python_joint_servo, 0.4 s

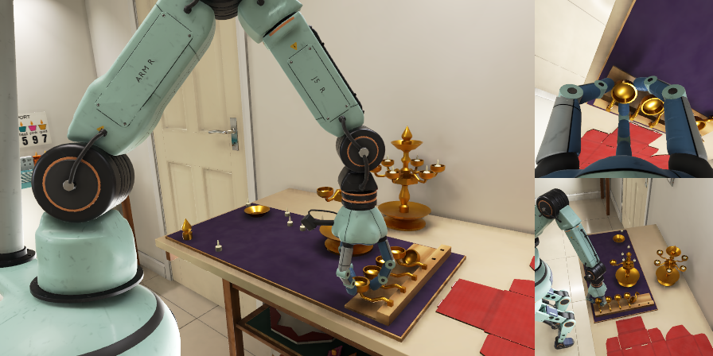R joints 48 26 116 12 31 -52, 270 -326 55, 0 -1 -100, 100 -9 0, 34, tips 0 -24 146, 22 12 146, -22 13 146. Torso joints 245. Base. Camera -299 -571 418, 76 60 -25, 60 -79 -6
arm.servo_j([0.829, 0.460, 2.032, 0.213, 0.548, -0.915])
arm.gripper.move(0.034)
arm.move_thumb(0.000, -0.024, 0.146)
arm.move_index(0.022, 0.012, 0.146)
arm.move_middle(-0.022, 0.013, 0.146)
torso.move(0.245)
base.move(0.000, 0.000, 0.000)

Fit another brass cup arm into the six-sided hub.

arm.servo_j([0.831, 0.442, 2.031, 0.207, 0.566, -0.910])
arm.gripper.move(0.019)
arm.move_thumb(0.000, -0.019, 0.144)
arm.move_index(0.014, 0.008, 0.144)
arm.move_middle(-0.014, 0.008, 0.143)
